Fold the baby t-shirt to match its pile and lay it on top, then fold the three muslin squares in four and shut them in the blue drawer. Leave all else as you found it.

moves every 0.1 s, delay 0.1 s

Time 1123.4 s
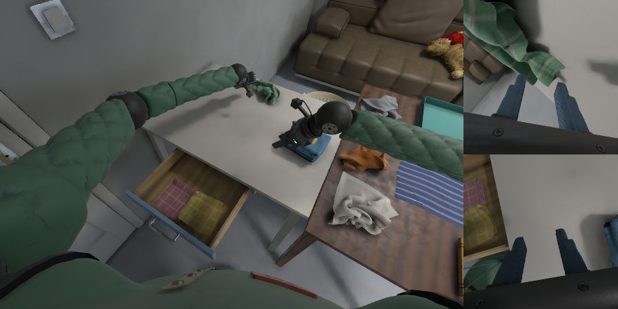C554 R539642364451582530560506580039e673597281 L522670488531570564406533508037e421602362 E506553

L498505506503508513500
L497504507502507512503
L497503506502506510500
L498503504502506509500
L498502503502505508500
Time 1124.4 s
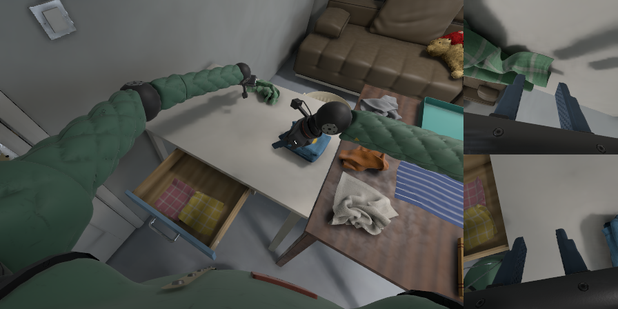C554 R539642364451582531560506580039e673597281 L521674494522574564404505527040e430598364 E506553

hold
hold
L500500501
L501503505
L502505506
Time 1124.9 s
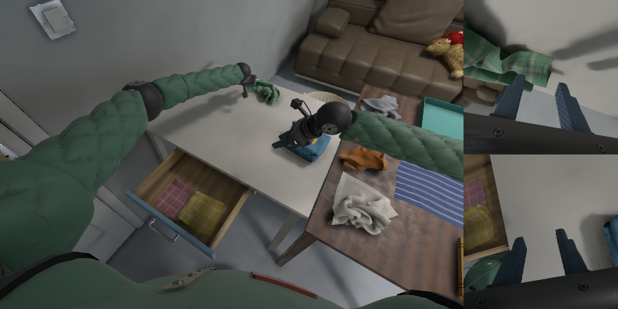C554 R539642364451582531560506580039e673597281 L522675495521574564404505526040e434598364 E506553

L502506506
L501507503
L499507500
L498508498
L499508497
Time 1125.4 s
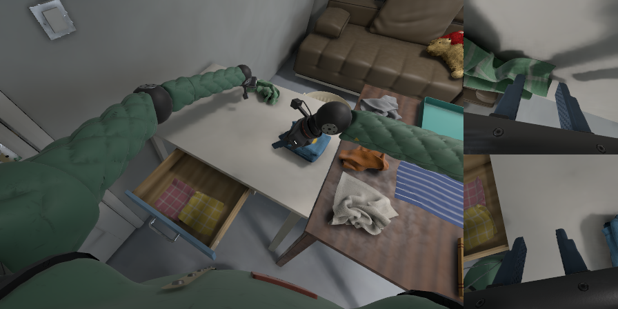C554 R539642364451582531560506580039e672597281 L522680498521574564404505526040e439600364 E506553

L499506497
L499503498
hold
L499501498
hold
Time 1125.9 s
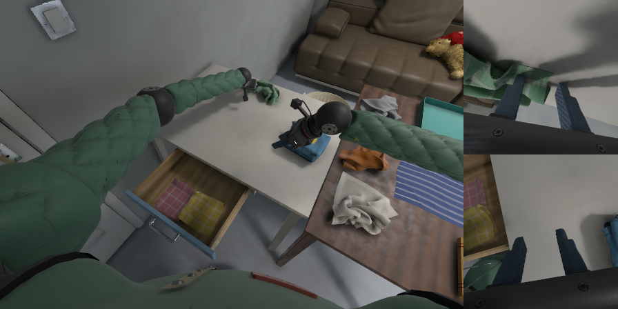C554 R539642364451582531560506580039e672597281 L523682498521574564404505526040e441601364 E506553

hold
L500501498500501500494
L501501498500501500489
L502501498
L505500497499500499494
L506500496
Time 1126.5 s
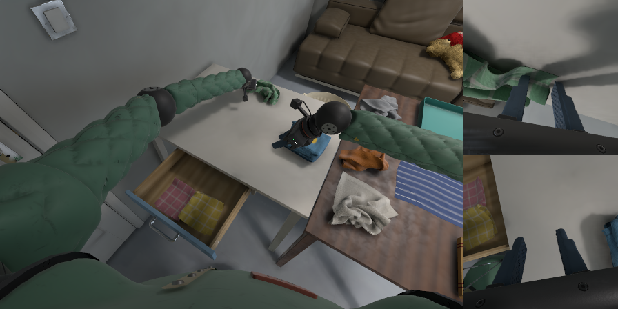C554 R539642364451582531560506580039e673597282 L523682498521574564404504527025e441601364 E506553

L505500496500500499490
L505500496500501499490
L502501497500500499497
L502501497
L503501496499500500493
